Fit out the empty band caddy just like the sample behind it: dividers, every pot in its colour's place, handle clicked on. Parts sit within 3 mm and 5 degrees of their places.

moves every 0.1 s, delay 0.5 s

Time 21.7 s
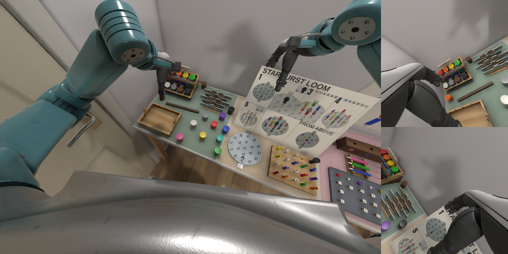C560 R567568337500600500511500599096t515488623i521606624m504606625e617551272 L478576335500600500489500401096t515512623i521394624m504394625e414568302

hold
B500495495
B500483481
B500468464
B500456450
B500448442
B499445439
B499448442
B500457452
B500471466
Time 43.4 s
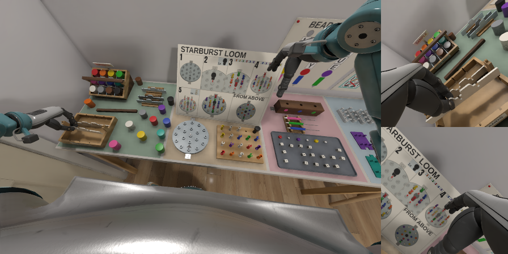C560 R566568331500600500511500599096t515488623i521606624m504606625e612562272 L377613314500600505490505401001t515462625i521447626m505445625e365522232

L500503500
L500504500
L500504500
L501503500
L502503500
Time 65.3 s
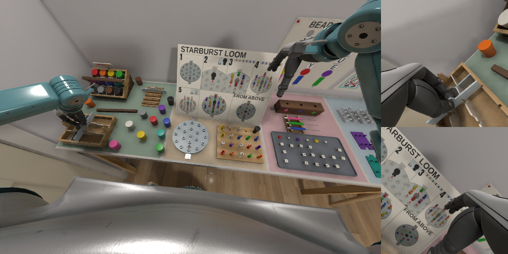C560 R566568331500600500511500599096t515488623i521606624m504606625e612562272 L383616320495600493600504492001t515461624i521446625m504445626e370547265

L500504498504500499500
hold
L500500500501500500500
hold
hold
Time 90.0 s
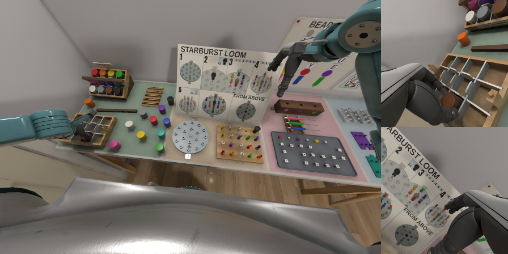C560 R566568331500600500511500599096t515488623i521606624m504606625e612562272 L387621307500600500588500452020t515477624i515428626m506457565e365537250

R500486499e495491498 L500486500m500500503e500488498
R500478498e494484498 L500479500e500481498
R500474499e493481499 L500475499e500478497
R500473501e493480500 L500473500e500478497
R499477501e494481498 L500476501e500480497
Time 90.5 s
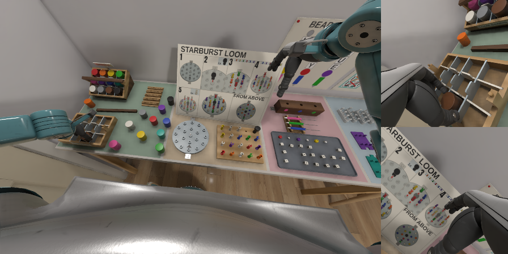C560 R566567331500600500511500599096t515488623i521606624m504606625e612562272 L387620307500600500588500452025t515481624i515425626m506457572e365537249

R500482500e495483496 L500481500e500483498
R500487501e496487494 L500486500e501487499
Re496495497
L500500500
hold
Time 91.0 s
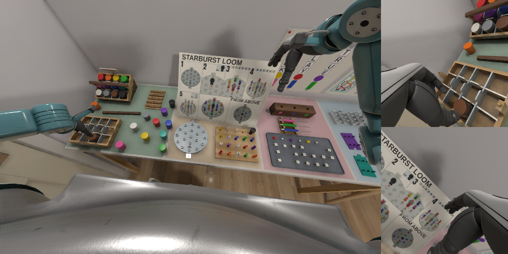C560 R566566335500600500511500599096t515488623i521606624m504606625e608563276 L388619312500600500588500452026t515482624i515424626m506457574e365538252

hold
hold
L506497498500499500500
L514496496500498500500
L525501493500497500500
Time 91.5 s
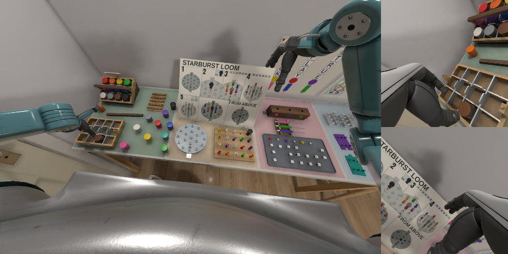C560 R567568337500600500511500599096t515488623i521606624m504606625e607566276 L388621313500600500588500452026t515482624i515424626m506457574e366540253

L535509490500496500500
L541515489500495500500
L542518488500495500500
L540519488499495500500
L535520490499496500500
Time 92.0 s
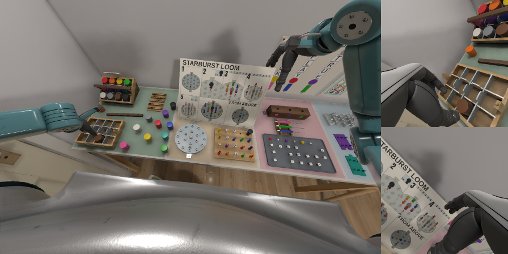C560 R567568337500600500511500599096t515488623i521606624m504606625e607566276 L394621311500600500589500454026t515482624i515424626m506457574e366543256

L524518493500497500500
L514515496
R500500500 L506509498
hold
hold
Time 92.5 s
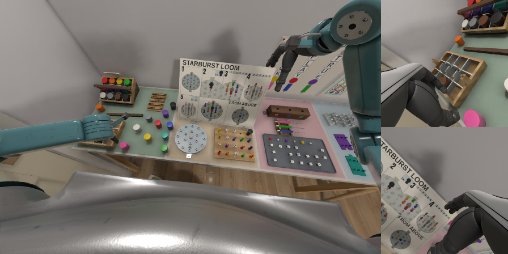C560 R567568337500600500511500599096t515488623i521606624m504606625e607566276 L415630306500600500593500462026t515482624i515424626m506457574e375565265

hold
L501500502
L503501503
L502506502
L500511500
L500513500
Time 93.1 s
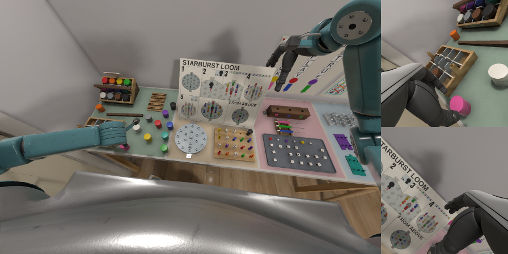C560 R567568337500600500511500599096t515488623i521606624m504606625e607566276 L419634304500600500593500463026t515482624i515424626m506457574e378570266

L500512500t500497500i500504500e502502502
L500508500t500495500i500506500
L500504500t500495500i500506500
Lt500495500i500507500
Lt500496500i500507500
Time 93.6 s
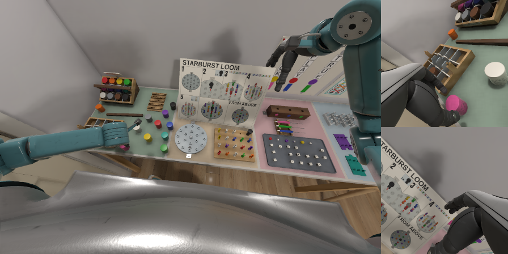C560 R567568337500600500511500599096t515488623i521606624m504606625e607566276 L419638305500600500593500463026t515482624i515424626m506457574e380572267

Lt500499500i500503499
Lt500495499i501506498m500500499
L500498500t500493498i501507498m500500497
L499490501t501492498i501507498
L496480502500501500500m500500497
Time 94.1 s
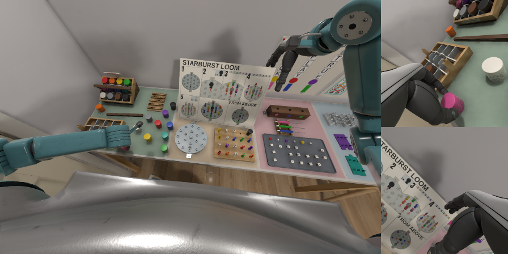C560 R567568337500600500511500599096t515488623i521606624m504606625e607566276 L419640305500600500593500463017t515477625i515431626m506457574e380572267

L487470505500505500500m500500497
L476465510500509500500i501507499m500500497
L465470515500512500500
L457479518500515500500t500493499m500500497
L451489520500517500500
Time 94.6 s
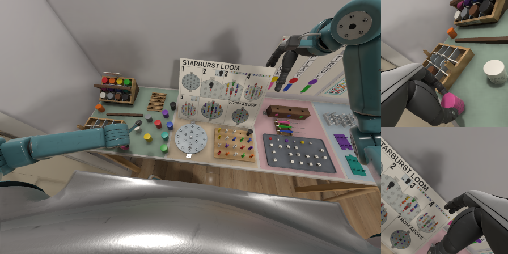C560 R567568337500600500511500599096t515488623i521606624m504606625e607566276 L419636306500600500593500463016t515476624i515432625m506457571e379570267

L449496521500518500500
L449500521500519500500m500499498
L450502521500518500500
L452504520500517500500
L455506518501516499500
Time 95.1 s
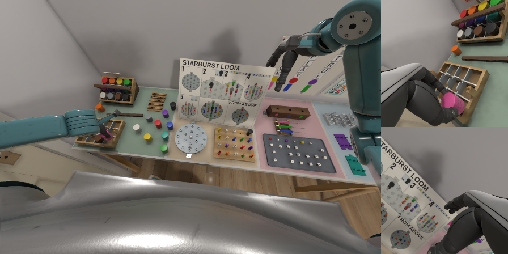C560 R567568337500600500511500599096t515488623i521606624m504606625e607566276 L399623314500600500581500442016t515476624i515432626m506457566e367546257

L466509514501512499500
L478510509500508500500
L489508504
hold
L500501500501500500500
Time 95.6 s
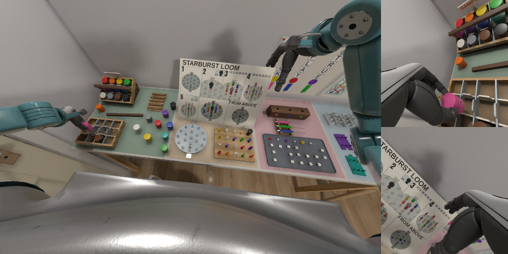C560 R567568337500600500511500599096t515488623i521606624m504606625e607566276 L373624324500600500558500419017t515476624i515432626m506456564e365533250

hold
L500500500
L500501500
L500507500
L501514500
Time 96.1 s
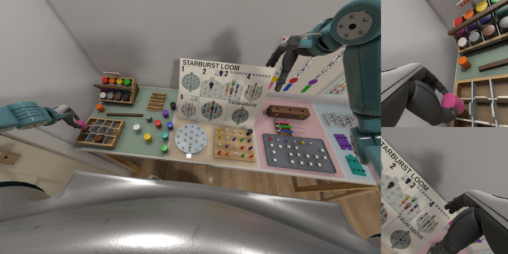C560 R567568337500600500511500599096t515488623i521606624m504606625e607566276 L367627327500600500552500415017t515476624i515432626m506456564e365534250

L501520501
L500522501
L500518500
L500512499t501495499i501506499
L500507500t500498500i500502500
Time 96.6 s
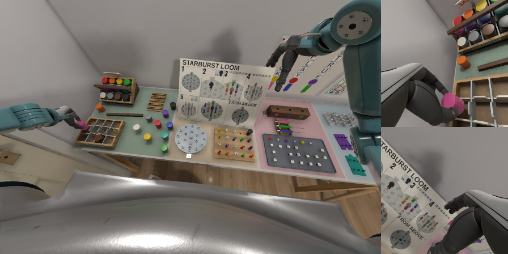C560 R567568337500600500511500599096t515488623i521606624m504606625e607566276 L367630327500600500552500415017t515476624i515432626m506456564e365536251

L500503500t500501500i500499500
L500501500t500501500i500499500
Lt500502500i500498500
Lt500503500i500498500
Lt500505500i500494500m500500502
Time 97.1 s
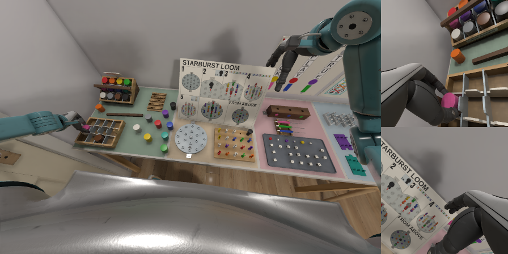C560 R567568337500600500511500599096t515488623i521606624m504606625e607566276 L367638327500600500552500415017t515476624i515432626m506456564e366541253

Lt500503500m500501505
Lm500500506
L501498500m500500506
L503492500m500500505
L507484500
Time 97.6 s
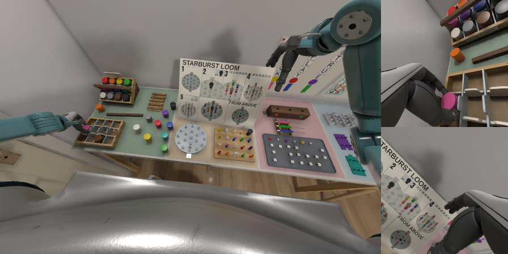C560 R567568337500600500511500599096t515488623i521606624m504606625e607566276 L367638327500600500552500415023t515480624i515428626m506456565e366542253

L519478498
L533477496m500500501
L543482496
L548488496
L550494496499500500500
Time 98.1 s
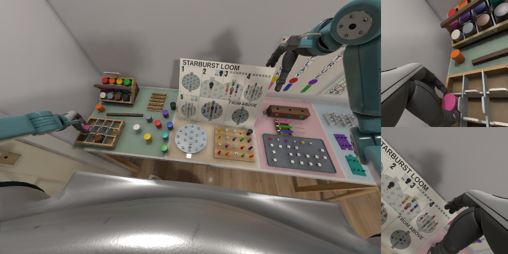C560 R567568337500600500511500599096t515488623i521606624m504606625e607566276 L369635327500600500552500415026t515482624i515424626m506457573e365539252

L551497495
L552500495
L552501495e510530520
L552502495
L552503496
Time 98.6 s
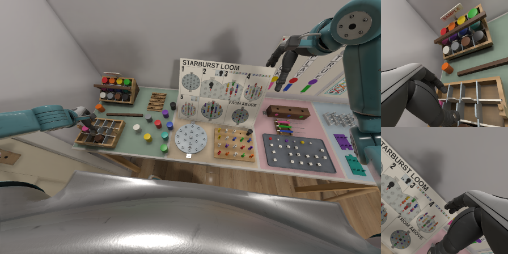C560 R567568337500600500511500599096t515488623i521606624m504606625e607566276 L391626325500600500552500415026t515482624i515424626m506457574e366541254

L551505495
L551504495
L550504495
L549505496
L548506496e537530522
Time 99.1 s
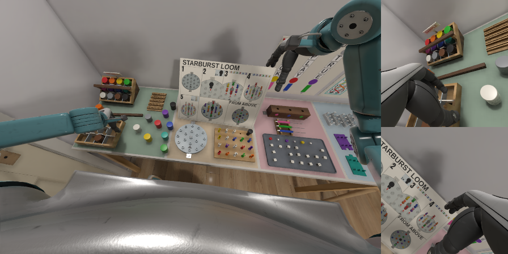C560 R567568337500600500511500599096t515488623i521606624m504606625e607566276 L419627322500600500552500415026t515482624i515424626m506457574e372558264

L547506495e539526520
L546506495e540524517
L542508496e538521513
L532509497
L522509498
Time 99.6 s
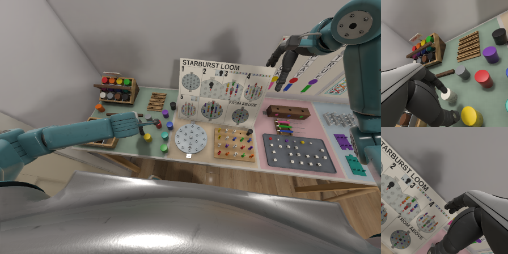C560 R567568337500600500511500599096t515488623i521606624m504606625e607566276 L446629320500600500552500415026t515482624i515424626m506457574e389577277

L511506498
hold
hold
hold
L501506501
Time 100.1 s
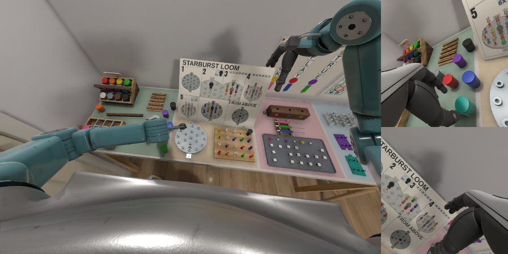C560 R567568337500600500511500599096t515488623i521606624m504606625e607566276 L466634318500600500552500415026t515482624i515424626m506457574e407588283

L502512502
L501514501500501500500
L500512500t500497500i500505500
L500508500t500495500i500507500
L500504500t500495500i500507499
Lt500495500i500507499
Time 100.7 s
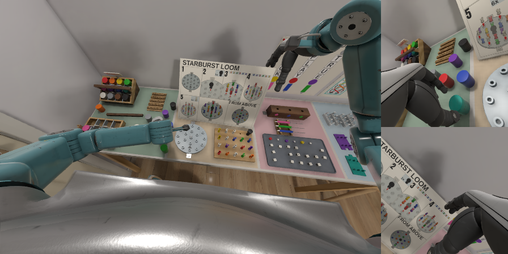C560 R567568337500600500511500599096t515488623i521606624m504606625e607566276 L467636318500600500552500415026t515482624i515424626m506457574e409589282

Lt500496500i500506500
L500500500t500498499i500503499
Lt501494498i501506498m500500497
L500499500
L500490500t500492499i500506499m500500497
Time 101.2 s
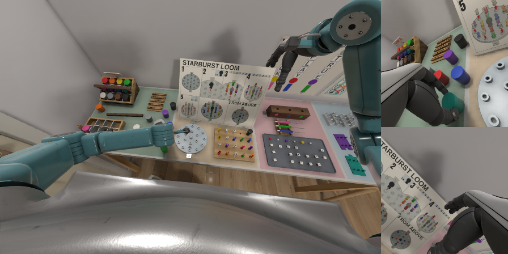C560 R567568337500600500511500599096t515488623i521606624m504606625e607566276 L467640318500600500551500414019t515477625i515431626m506457574e409590281

L497480501t500493499m500500497
L484472502i501507499m500500497e484486505
L470467503m500500497e471479502
L458470503e461475494
L451476503m500500497e455471486
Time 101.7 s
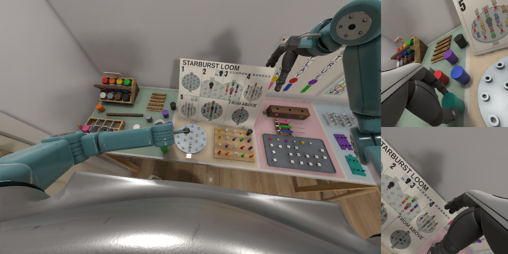C560 R567568337500600500511500599096t515488623i521606624m504606625e607566276 L467639318500600500551500414017t515476624i515432625m506456571e408589282

L448480504e454466480
L448482504e456461476
L447483504m500499499e459457473
L447483504e463453471
L447483504
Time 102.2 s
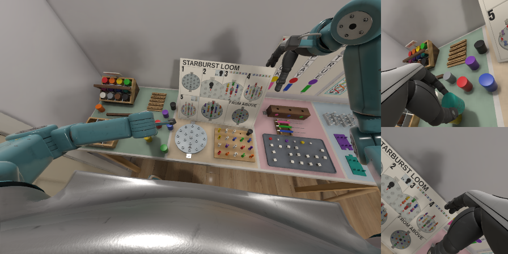C560 R567568337500600500511500599096t515488623i521606624m504606625e607566276 L450623320500600500551500414017t515476624i516432626m507456567e392578279

L447485504
L449493504
L453503504
L465520503
L480533501
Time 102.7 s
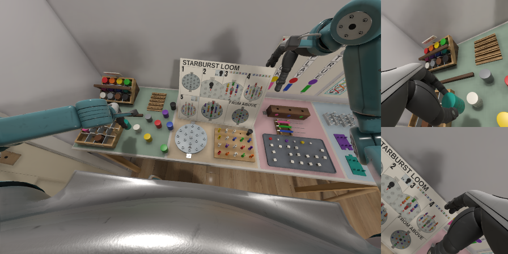C560 R567568337500600500511500599096t515488623i521606624m504606625e607566276 L421614322500600500551500414017t515476624i516432626m507455565e371554264

L492533500
L498526500
L500514500
hold
hold
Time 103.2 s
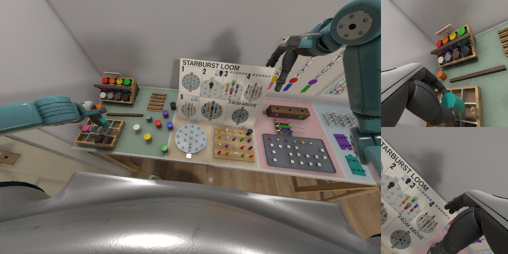C560 R567568337500600500511500599096t515488623i521606624m504606625e607566276 L400620323500600500551500414017t515476624i516432626m507455565e366541255

hold
L500507501
L499514501
L500520500
L499521500
L500518499
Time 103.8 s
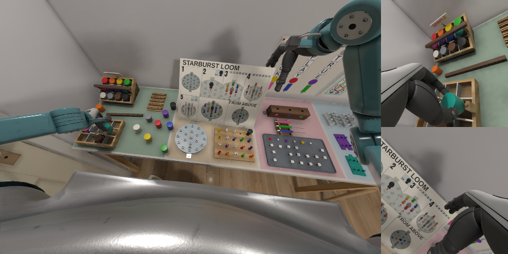C560 R567568337500600500511500599096t515488623i521606624m504606625e607566276 L400627323500600500551500414017t515476624i516432626m507455565e366545256

L500512499t500495499i500505499
L500507500t500498500i500502500
L500503500t500501500i500499500
L500501500t500501500
Lt500502500i500498500
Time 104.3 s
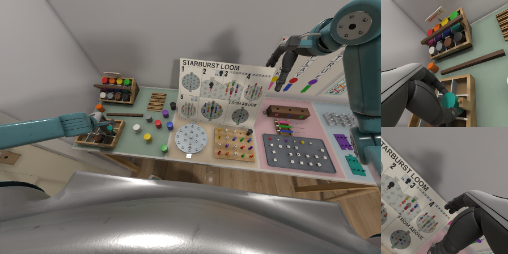C560 R567568337500600500511500599096t515488623i521606624m504606625e607566276 L400636323500600500551500414017t515476624i516432626m507455565e368550257

Lt500502500i500498500
Lt500505500i500494500m500500501
Lt500503500m500501505
Lm500500506
L500498500m500500506
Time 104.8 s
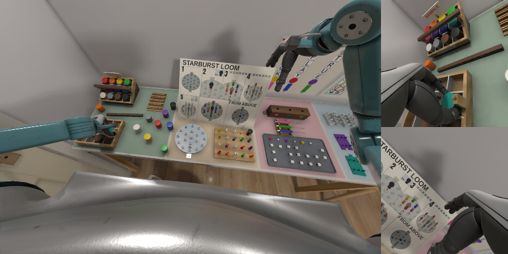C560 R567568337500600500511500599096t515488623i521606624m504606625e607566276 L400638323500600500551500414020t515478624i515431626m507455565e368552258

L501490501m500500504
L504480501500499500500m500501503
L516471503
L529468506500498500500
L542477510500497500500
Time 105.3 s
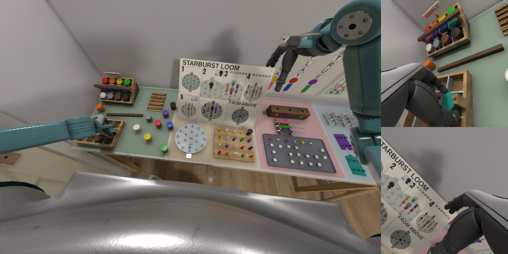C560 R567568337500600500511500599096t515488623i521606624m504606625e607566276 L400638323500600500551500414026t515481624i515425626m507456571e368552258

L550489512500496500500e520535530
L553499512500496500500e529540535
L554505512500497500500e536541535
L554510512500497500500e541540533
L552511512500497500500e544535530
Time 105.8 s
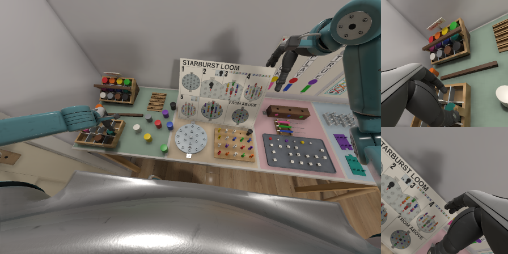C560 R567568337500600500511500599096t515488623i521606624m504606625e607566276 L411625326500600500554500416026t515482624i515425626m507457574e370554262

L550512511500497500500e545529526
L546514510500497500500e543524522
L535514507500497500500e534517514
L522513505
L510508503
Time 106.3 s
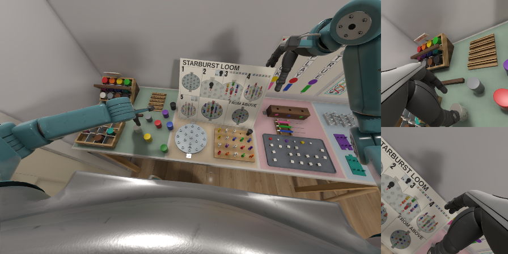C560 R567568337500600500511500599096t515488623i521606624m504606625e607566276 L440628332500600500560500420026t515482624i515425626m507457574e389575279

hold
hold
hold
L501506500
L501512500
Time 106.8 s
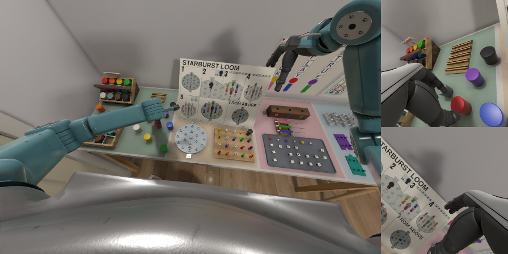C560 R567568337500600500511500599096t515488623i521606624m504606625e607566276 L456634336500600500563500422026t515482624i515425626m507457574e405583286

L500514500
L500512500t500497500i500504500
L500508500t500495500i500506500
L500504500t500495500i500506500
Lt500496500i500506500
Lt500496500i500506500
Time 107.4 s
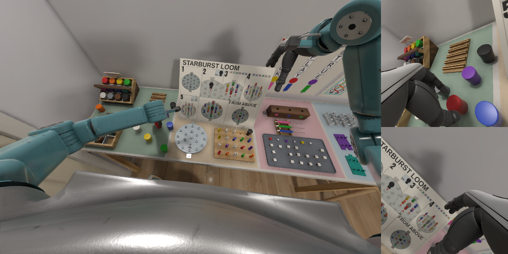C560 R567568337500600500511500599096t515488623i521606624m504606625e607566276 L456638336500600500563500422026t515482624i515425626m507457574e406584286

Lt500499500i500503499
Lt501495499i501506498m500500498
L500499500t501494499i501507498m500500497
L498491500t501492499i501507499m500500497
L495481501m500500497
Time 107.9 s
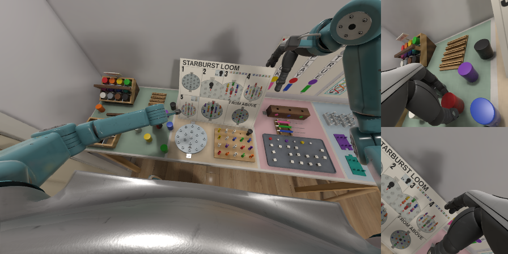C560 R567568337500600500511500599096t515488623i521606624m504606625e607566276 L456641336500600500563500422018t515477624i515431626m507457574e406585285

L484472501m500500497
L472468500500500500500t500493498m500500497e473480498
L461471501e465476492
L454478501m500500497e462474486
L451485501
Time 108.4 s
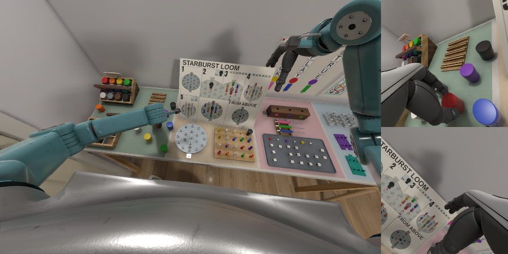C560 R567568337500600500511500599096t515488623i521606624m504606625e607566276 L455636336500600500563500422017t515476625i516432626m507457570e405584285

L449489501
L447493501m500499499
L446495501
L446497502
L446499501
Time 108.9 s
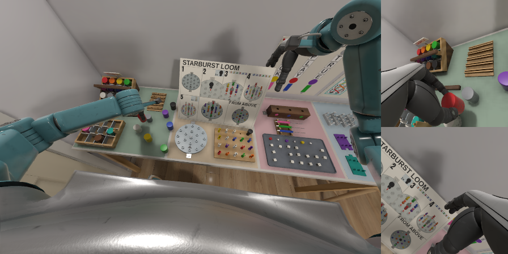C560 R567568337500600500511500599096t515488623i521606624m504606625e607566276 L434623337500600500563500422017t515476624i516432626m507457566e387571279

L447500501
L448500501
L449502501
L450503501
L453506501
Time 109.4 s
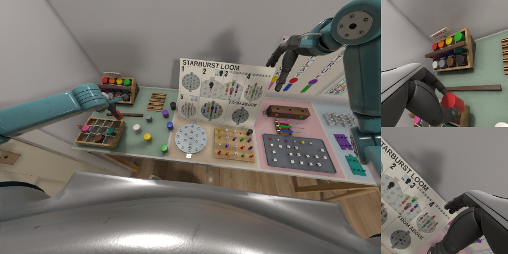C560 R567568337500600500511500599096t515488623i521606624m504606625e607566276 L405621337500600500562500422017t515476624i516432626m507456565e372555265

L457509501
L468513501
L480514500
L491509500
hold
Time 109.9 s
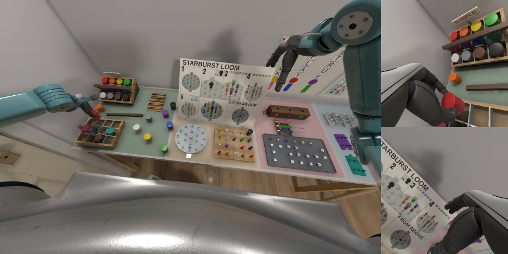C560 R567568337500600500511500599096t515488623i521606624m504606625e607566276 L378622338500600500562500422017t515476624i516432626m507456565e367544257

hold
hold
hold
L501507500
L500514500
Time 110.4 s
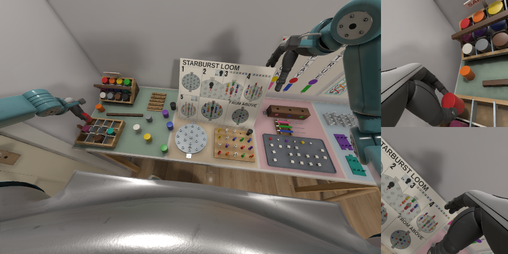C560 R567568337500600500511500599096t515488623i521606624m504606625e607566276 L368627338500600500563500422017t515476624i516432626m507456565e366544256

L500520500
L500522500
L500518500
L500512500t501495500i500506499
L501507500t500498500i500502500
L500504500t500501500i500499500
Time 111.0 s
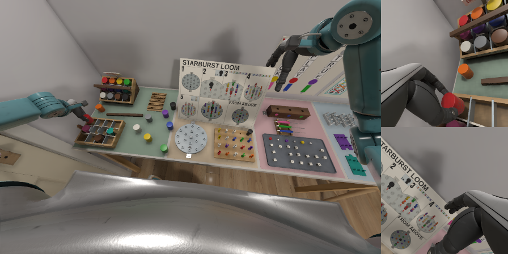C560 R567568337500600500511500599096t515488623i521606624m504606625e607566276 L368632338500600500562500422017t515476624i516432626m507456565e367547257

hold
Lt500502500i500498500
Lt500502500i500497500
Lt500505500i500493500m500500501
Lt500504500m500501505
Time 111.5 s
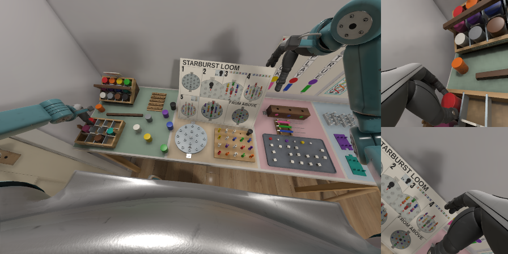C560 R567568337500600500511500599096t515488623i521606624m504606625e607566276 L368638338500600500563500422018t515477624i515431626m507456565e368551258

Lt500502500i500497499m500500506
L500498500m500500506
L500490501m499500504
L500481506500499500500m499500503
L501477521500497500500m500500502e503499511
L501480537500495500500
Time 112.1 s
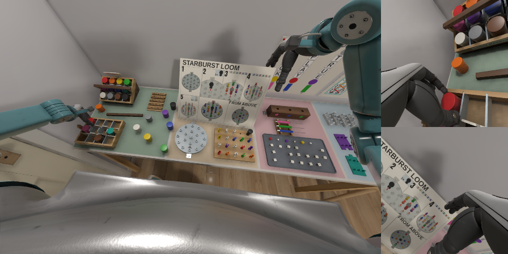C560 R567568337500600500511500599096t515488623i521606624m504606625e607566276 L368638338500600500563500422027t515482624i515424626m507457569e368551258

L501491547500493500500
L502505548500493500500
L503512537501494500500
L502514522
L500509509500498501500
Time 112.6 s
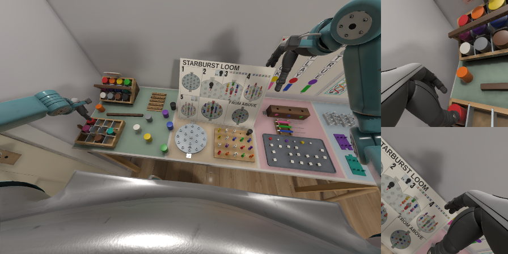C560 R567568337500600500511500599096t515488623i521606624m504606625e607566276 L368630347500600500566500425027t515482624i515424625m506456574e370551263

hold
hold
hold
L499506500
L499512500
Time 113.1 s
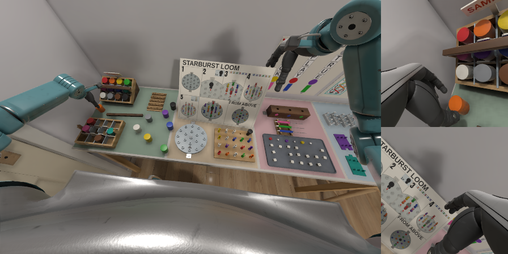C560 R567568337500600500511500599096t515488623i521606624m504606625e607566276 L369634363501600500572499431027t515482624i515424625m506456574e380563276

L500514500
L500512500t500497500i500502500
L500508500t500495500i500504500
L500504500t500495500
L500502500t500496500i500504500
